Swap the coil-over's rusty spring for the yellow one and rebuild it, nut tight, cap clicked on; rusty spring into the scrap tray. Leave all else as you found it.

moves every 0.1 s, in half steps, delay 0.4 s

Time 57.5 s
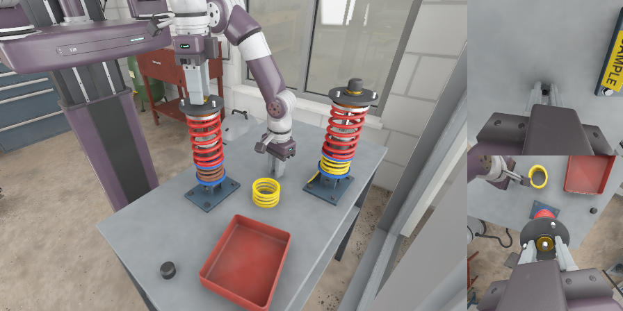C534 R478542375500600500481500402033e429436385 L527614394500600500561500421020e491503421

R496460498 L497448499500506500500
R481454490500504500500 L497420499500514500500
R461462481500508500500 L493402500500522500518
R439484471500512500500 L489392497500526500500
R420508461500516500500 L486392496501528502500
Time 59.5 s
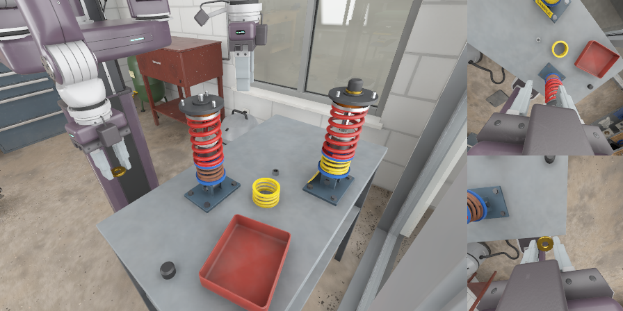C534 R429576350500600501439501421033e419448359 L502538386501600500478500403050e471433423

R490588499499502498500e492590498 L437512479498536501500e476500482
R496568500 L453534483498530501500
R500546500 L469550490501522502500
R501530502 L485546497
R499520503 L496532500
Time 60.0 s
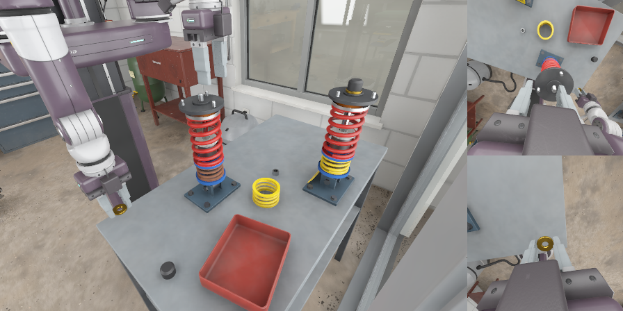C534 R423603347499600501433500425033e417474353 L484534379500600500446500416050e459427421

R499508503 L499514503
hold
L499500503
hold
hold
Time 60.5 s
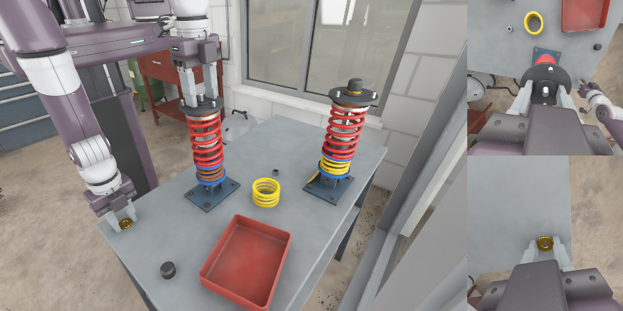C534 R423614347500600500433500426033e417487353 L479545377500600501435500424050e458432415

hold
hold
R501500502
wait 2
Re509500492 L498500501500502500500
R501500502500500500514e509500492 L499500498500502500460
L499500498500500500460
L500500500500500500460
L498500501498500501490
R499494503 L498498501497500499490
